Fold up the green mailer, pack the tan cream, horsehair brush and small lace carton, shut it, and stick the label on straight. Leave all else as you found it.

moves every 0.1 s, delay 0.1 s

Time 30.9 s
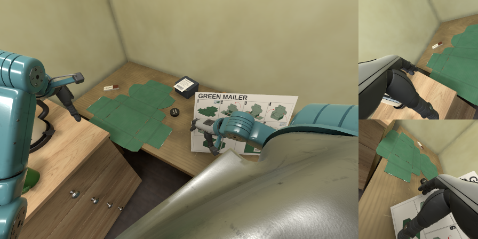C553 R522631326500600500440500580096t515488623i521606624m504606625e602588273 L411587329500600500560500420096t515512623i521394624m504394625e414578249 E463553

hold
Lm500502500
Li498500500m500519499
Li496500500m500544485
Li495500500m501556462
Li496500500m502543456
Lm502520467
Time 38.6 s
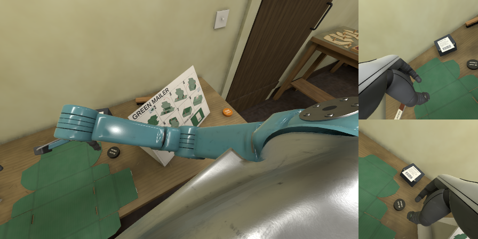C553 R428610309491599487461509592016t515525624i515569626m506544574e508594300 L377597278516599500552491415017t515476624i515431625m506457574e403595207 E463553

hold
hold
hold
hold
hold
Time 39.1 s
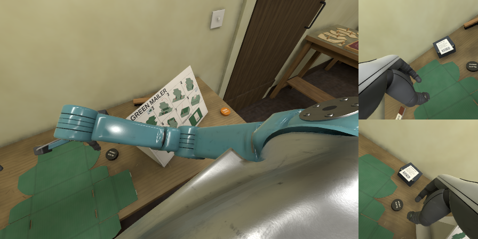C553 R428610309491599487461508592016t515525624i515569626m506544574e507594300 L376597278516599500552491415017t515476624i515431625m506457574e402595208 E463553

R500501500 L500501500
R500506500e501499514 L500506500e497504497
R500514500e502501527 L500514500e493511494
R500523502e502508527 L500523501e491517492
R500527501e501517514 L499527501e492520491
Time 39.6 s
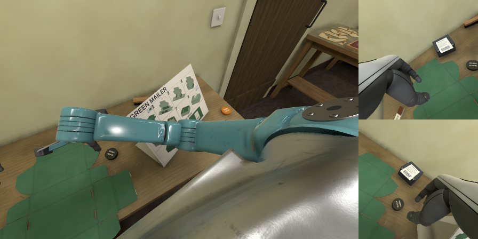C553 R428610308491599487461508592016t515525624i515569626m506544574e508590305 L377598277516599500552491415017t515476624i515431625m506457574e401593206 E463553

R500527500e500523505 L500527500e494520492
R500523499e499524502 L500524499e493519493
R500520500e498523502 L500521499e492518494
R500515500e496521503 L500515500e490515496
Re496514503 Le489508497
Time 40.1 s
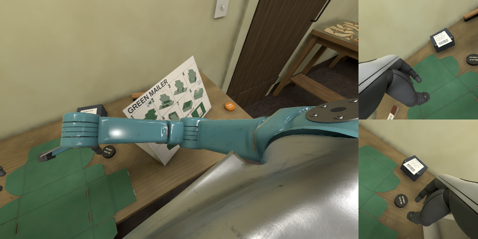C553 R430612306491599487461508592016t515525624i515569626m506544574e510590306 L379599275516599500552491415017t515476624i515431625m506457574e400592199 E463553

hold
hold
hold
hold
hold
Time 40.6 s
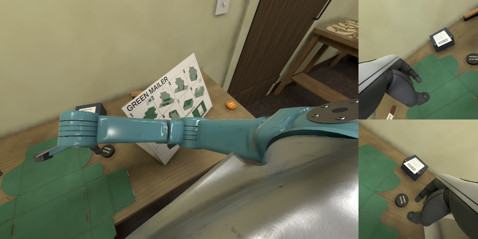C553 R431609305490599487461508592016t515525624i515569626m506544574e510590307 L379597274516599500552492415017t515476624i515431625m506457574e397591198 E463553

E511500
E535500
E566500
E599501
E625501
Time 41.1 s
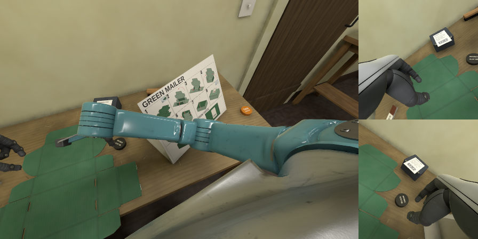C553 R444610316488599489477508597016t515525624i515569626m506544574e522590304 L388597294516599497536491407017t515476624i515431625m506457574e393591215 E473553

E644501
E652501
E650501
E637501
E614500
